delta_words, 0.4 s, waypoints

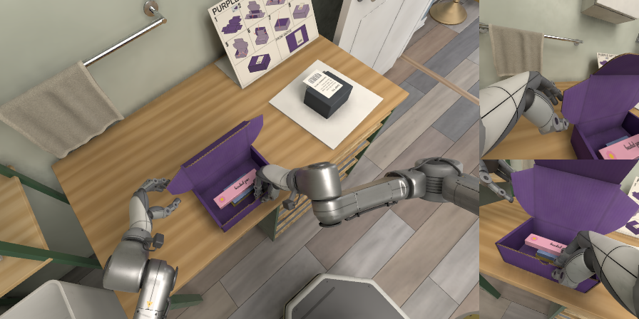R -7 768 258, -31 92 -24, -62 -1 79, 0, tips 17 39 133, 25 52 135, 8 53 134, -12 53 131. L -252 685 246, 45 69 57, 59 25 -77, 39, tips 14 -23 134, 25 -79 136, 7 -79 135, -11 -80 132. Base. Camera 1627, -8 89 44, 100 9 0

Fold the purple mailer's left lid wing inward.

R right 1 down 2 tipaway 0t504533484i495480490m498492496r500493496 L right 1 up 1 away 2 tipaway 0 open 1t500500500i500500500m500500500r500500500 B500500500
